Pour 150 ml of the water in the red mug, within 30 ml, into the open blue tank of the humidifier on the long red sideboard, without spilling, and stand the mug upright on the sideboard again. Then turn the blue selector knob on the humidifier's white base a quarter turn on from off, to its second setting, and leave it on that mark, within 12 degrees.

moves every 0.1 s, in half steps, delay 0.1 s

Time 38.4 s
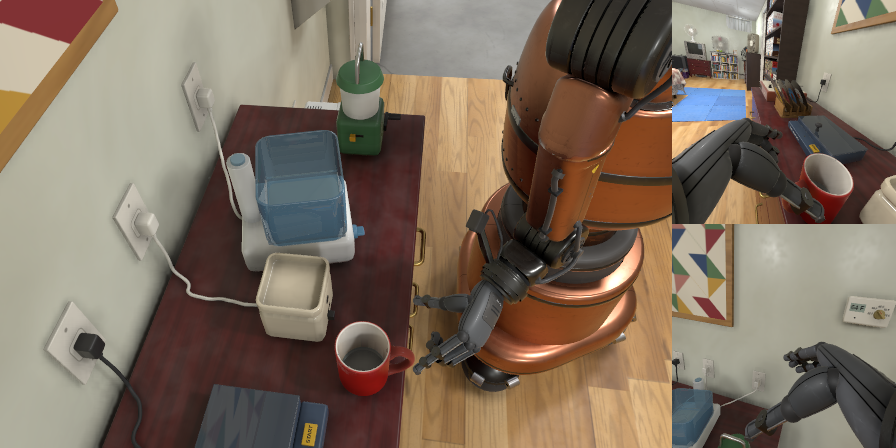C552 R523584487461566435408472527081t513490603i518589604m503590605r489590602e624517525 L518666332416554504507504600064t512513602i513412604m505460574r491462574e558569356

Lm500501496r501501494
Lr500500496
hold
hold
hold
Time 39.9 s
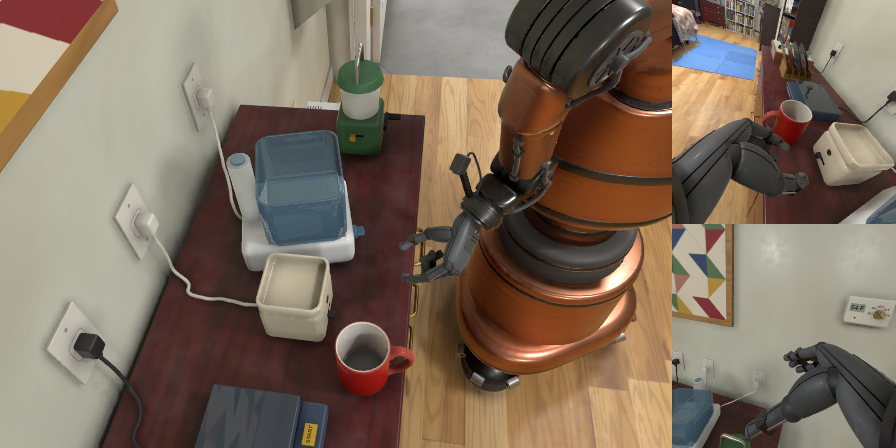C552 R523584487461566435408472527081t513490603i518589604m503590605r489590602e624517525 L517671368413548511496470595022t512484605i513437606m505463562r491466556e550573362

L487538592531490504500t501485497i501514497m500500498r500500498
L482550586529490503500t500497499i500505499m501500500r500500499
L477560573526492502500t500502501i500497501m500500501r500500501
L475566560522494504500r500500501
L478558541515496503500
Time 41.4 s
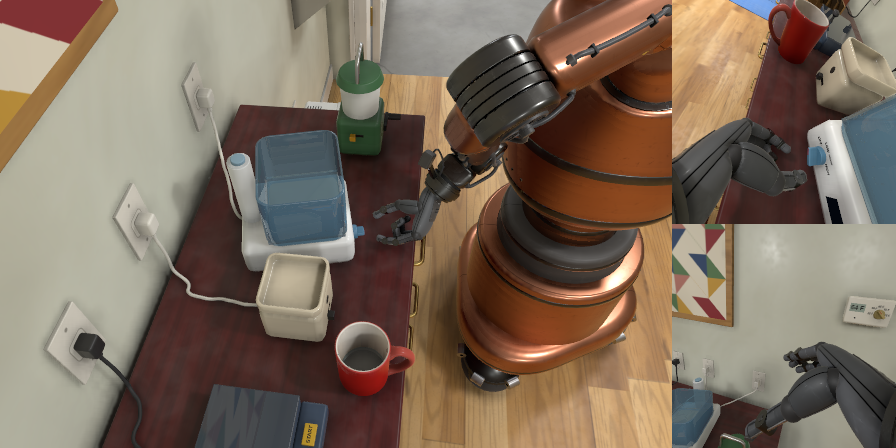C552 R523584487461566435408472527081t513490603i518589604m503590605r489590602e624517525 L508692398409539516488439578017t512481605i513440606m505464563r491466556e541597371

L478502496
L481500499
L483500498
L490500498
hold
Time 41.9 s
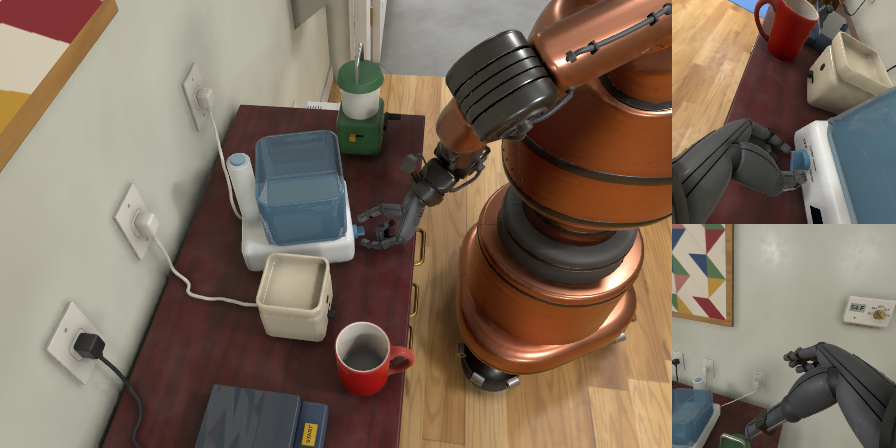C552 R523584487461566435408472527081t513490603i518589604m503590605r489590602e624517525 L502692397409539517488439578017t512481605i513440606m505464563r491466556e540596372

hold
hold
Lt500492500i499506500
hold
Li500507500
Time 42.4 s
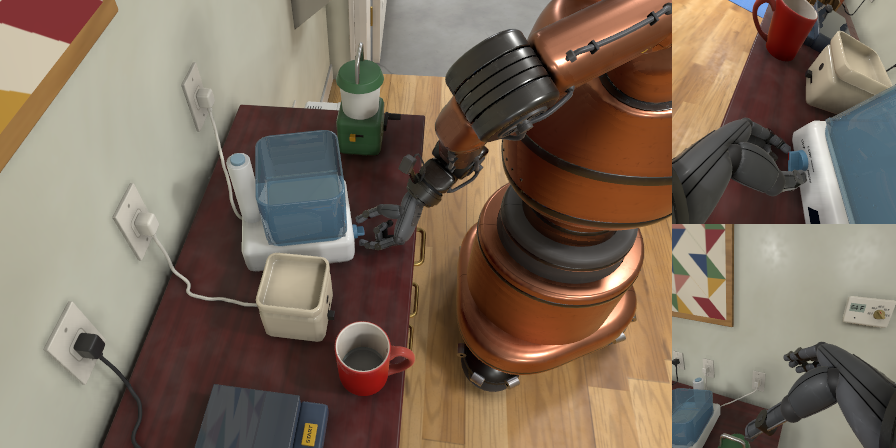C552 R523584487461566435408472527081t513490603i518589604m503590605r489590602e624517525 L501692397409539516488439578015t512480605i513441606m505464563r491466556e540596372

Lt500494500i501507500
Lt500495500i501507500
Lt500495500i501507500
Lt500494499i501507499
Lt500493497i501508497
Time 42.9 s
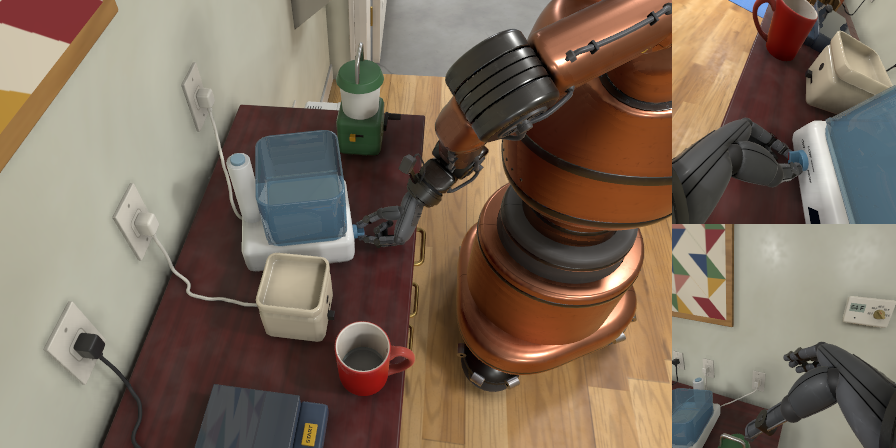C552 R523584487461566435408472527081t513490603i518589604m503590605r489590602e624517525 L501692397409539516488439578001t513471605i513451606m505464563r491466556e540596372

Lt502479491i504521490m500500498r500500498
Lt504468483i507532481m500500497
L500498500491502500500t504471486i506527485r500500497
L500498500478504500500t503479491i504519491m500500497
L501498502469506501500t503483493i503515493m500500497r500500498
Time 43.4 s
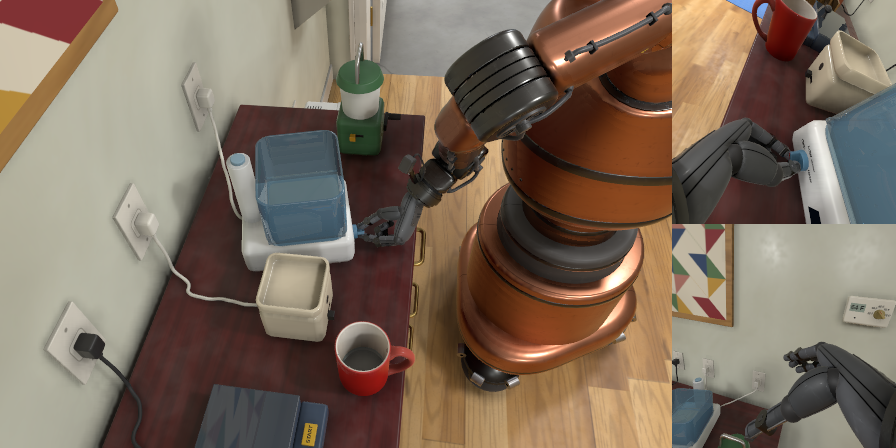C552 R523584487461566435408472527081t513490603i518589604m503590605r489590602e624517525 L501692397410539516488441580000t512468604i514455605m505463560r491466554e540597373

L501498502464508501500r500500498
L501498502464508501500m500500497r500500498
L501498502466508500500t503481492i503517492r500500498
L501498502465508498500m500500497r500500498
L499498503465508498500r500499498
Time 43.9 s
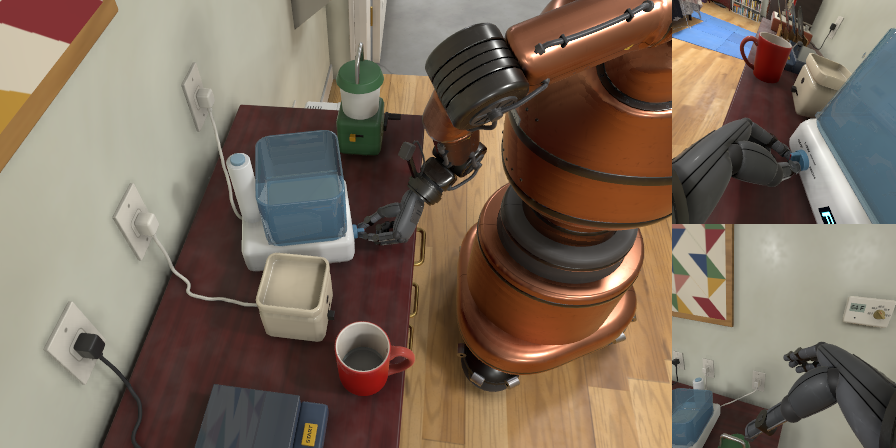C552 R523584487461566435408472527081t513490603i518589604m503590605r489590602e624517525 L501692397410543509494468595000t512469604i514455605m505463556r492466550e535601383

L498496501465508498500m500500498r500499498
L498496501465510498500t503477489i503520490m500499498
L498498501465510498500t503474487i503523488r500499498
L499498503465508498500t504471484i504526485
L499498503466508495500t505468482i506528483r500499499
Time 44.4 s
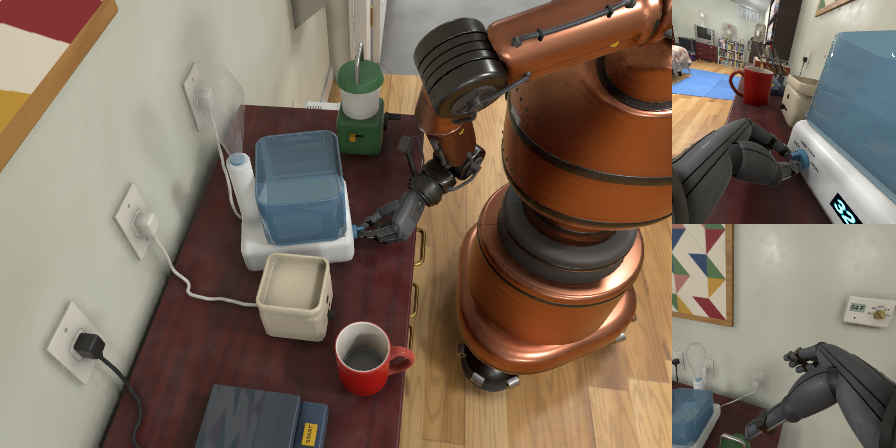C552 R523584487461566435408472527081t513490603i518589604m503590605r489590602e624517525 L501692397412547501501501600000t513469604i514455605m505462553r491465548e533605393

L499498503466510495500t505465479i507531479
L499498503466510495500
L499498503465508494500
L499500503465508494500i507530480
L499500503467508493500
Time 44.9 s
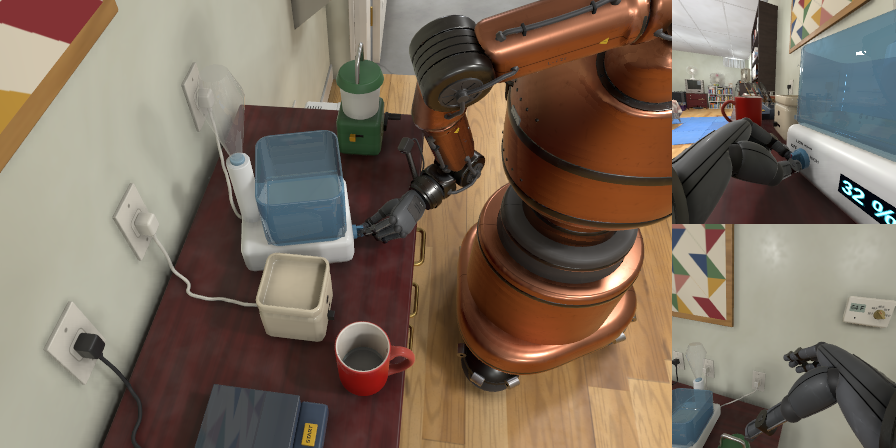C552 R523584487461566435408472527081t513490603i518589604m503590605r489590602e624517525 L501692397414550491509532594000t514468604i514455605m505462553r491464547e532609402

L499500503466508491500
L499500503466508491500
L499500503466508491500
L499500503468508490500
L501500502475506491500
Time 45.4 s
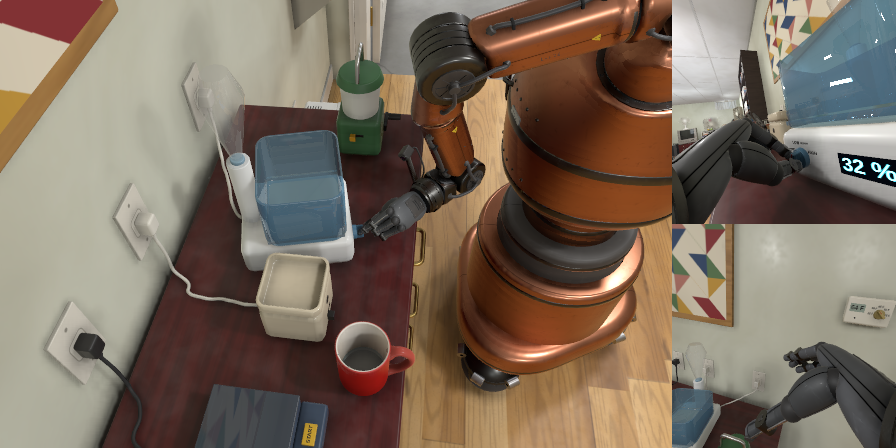C552 R523584487461566435408472527081t513490603i518589604m503590605r489590602e624517525 L501692397417552480519559578000t515468604i514456605m505462553r491464547e532613410

L501500502486504496500
hold
hold
Lt500481492i503517492
L503500501t499500500i500501500e499496512
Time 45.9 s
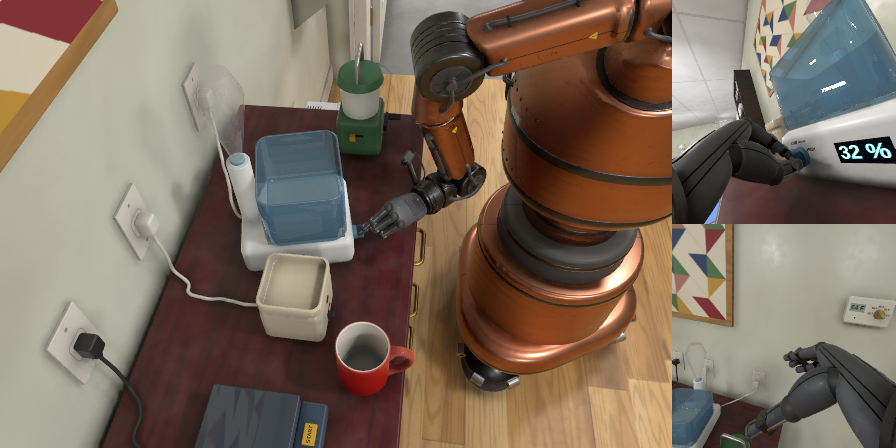C552 R523584487461566435408472527081t513490603i518589604m503590605r489590602e624517525 L501692397418552476523568570000t516468604i514455605m505462553r491464547e532615413

L505500502t500502500i500498500e499494519
L508498503t500504500i499496500e500496521
L522494502t499510499i499490499m500500502r500501502e500494525
L538484503t497519499i499479499m500500503r500501504e500490534
L546460505t497515500i499483500m500501506r500501504e498472548
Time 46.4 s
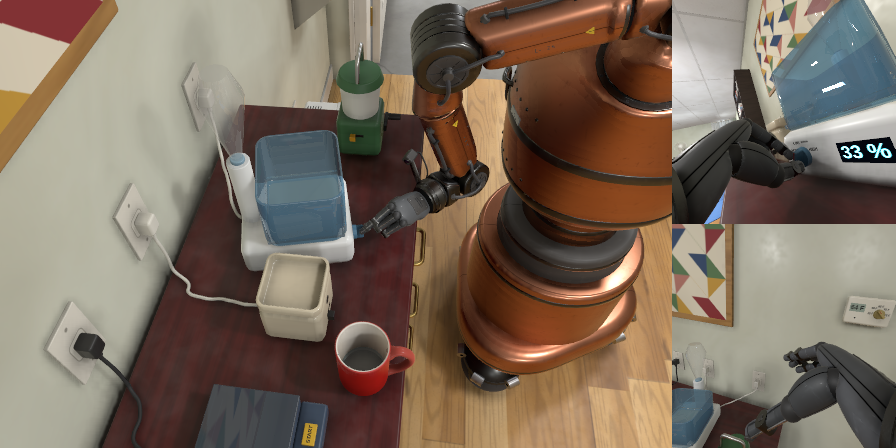C552 R522584487461566435408472527081t513490603i518589604m503590605r489590602e624517524 L504692398418552477523567570004t516473605i513451605m505462553r491464547e532614417

L543438505t498509500i500490500m500501503r500501505e499452562
L531436504m500501506r500501504e501448558
L519448501t499500500i500500501r500501504e503456544
L509470500t499500500e501472524
Le501492511
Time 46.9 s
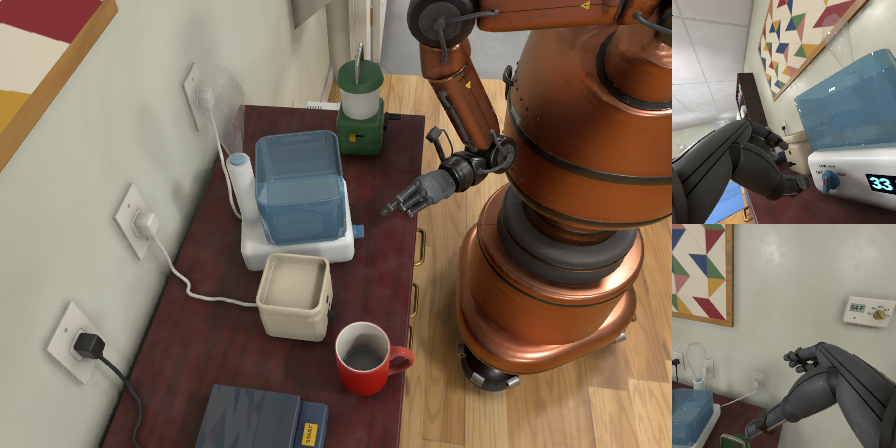C552 R523584487461566435408472527081t513490603i518589604m503590605r489590602e624517525 L513678399418552477523567570026t513487604i513434605m505464561r492466554e532603431

hold
hold
hold
hold
hold
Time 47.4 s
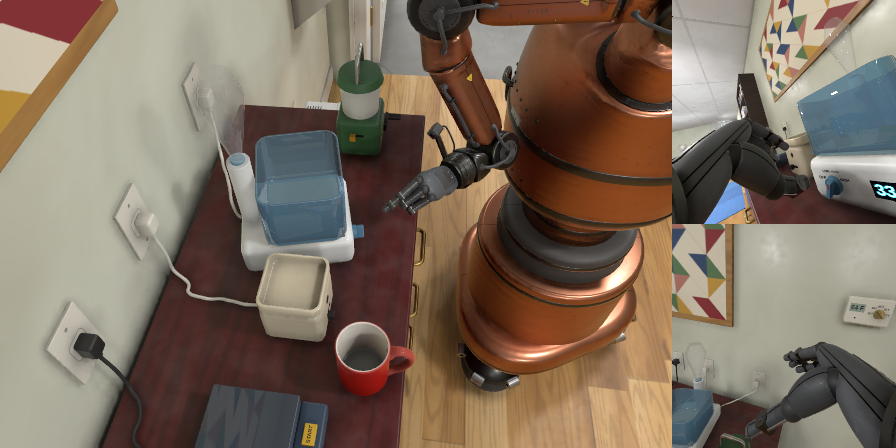C552 R523584487461566435408472527081t513490603i518589604m503590605r489590602e624517524 L513677399418552477523567570026t513487604i513434606m505464562r492466555e532602432

hold
L500500500
hold
hold
L500500500
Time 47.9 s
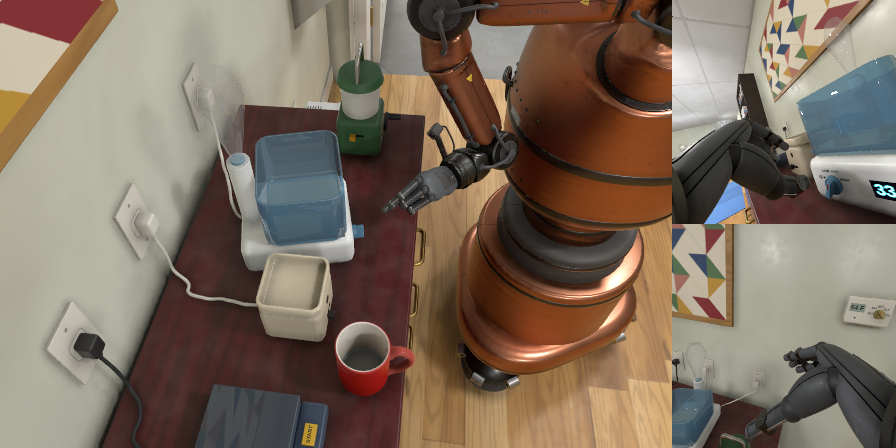C552 R523584487461566435408472527081t513490603i518589604m503590605r489590602e624517524 L513677399418552477523567570026t513487604i513434606m505464562r492466555e532602432

hold
hold
hold
hold
hold
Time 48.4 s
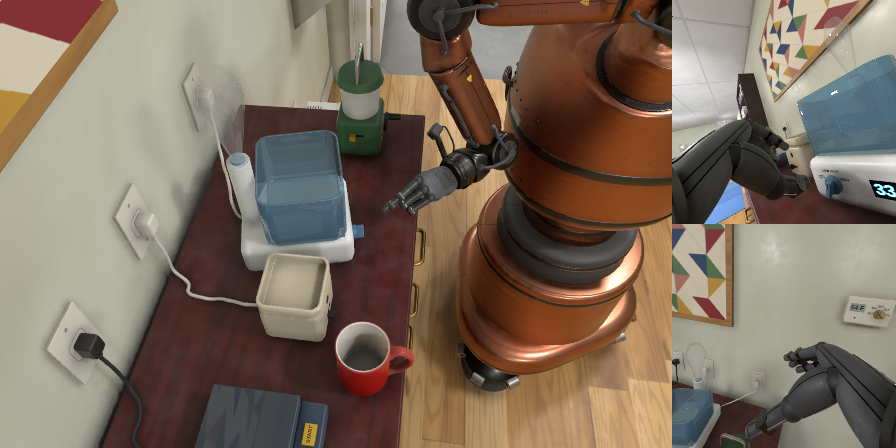C552 R523584487461566435408472527081t513490603i518589604m503590605r489590602e624517524 L513677399418552477523567570026t513487604i513434606m505464562r492466555e532603432

hold
hold
hold
hold
hold
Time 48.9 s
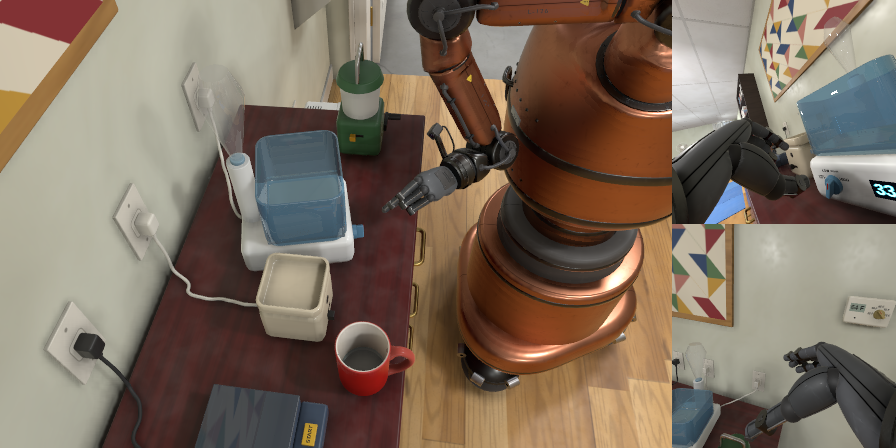C552 R523584487461566435408472527081t513490603i518589604m503590605r489590602e624517524 L513677399418552477523567570026t513487604i513434606m505464562r492466555e532603432

hold
hold
hold
hold
hold
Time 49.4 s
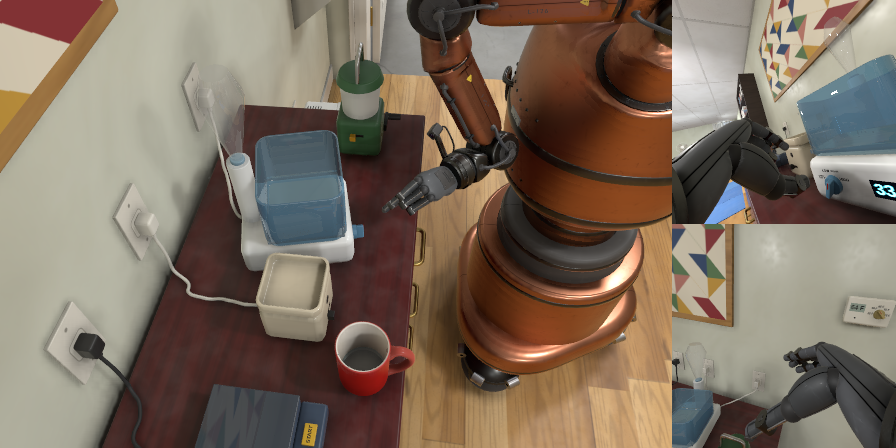C552 R523584487461566435408472527081t513490603i518589604m503590605r489590602e624517524 L513677399418552477523567570026t513487604i513434606m505464562r492466555e532603432

done
